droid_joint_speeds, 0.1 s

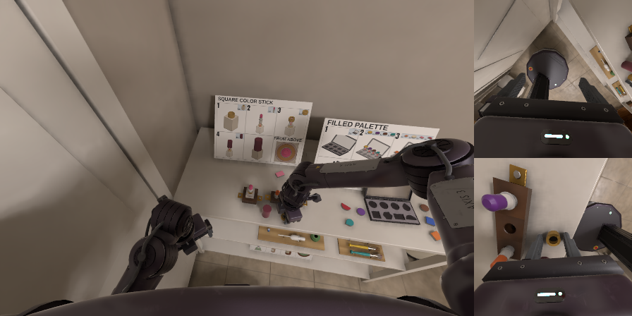R joints 72 30 -126 80 -44 -8 -139, 432 -196 846, 0 0 -100, -98 -18 0, 41. L joints -25 13 -24 132 6 -104 53, 285 131 1014, 0 0 -100, 53 -85 0, 110. Torso joints 929. Base. Camera 129 -1 1632, 61 -1 -80, -1 -100 0

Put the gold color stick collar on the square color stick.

[0.00, 0.00, 0.00, -0.01, -0.01, 0.02, -0.01, 0.99, 0.00, 0.00, 0.00, 0.00, 0.00, 0.00, 0.00, 0.00, 0.000, 0.000, 0.000, 0.00]
